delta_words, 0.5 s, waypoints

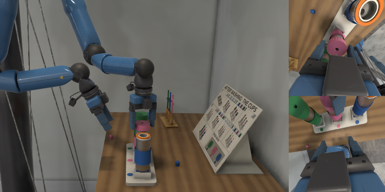R -128 412 1082, 47 88 6, 5 4 -100, 73. L 6 417 1083, 0 100 0, -90 0 -44, 73. Base. Camera 586, 1 27 96, 100 -3 0

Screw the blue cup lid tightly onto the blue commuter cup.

R left 4 up 50 tipnear 1 tipleft 12 L left 10 up 40 away 50 ccw 13 B501500500
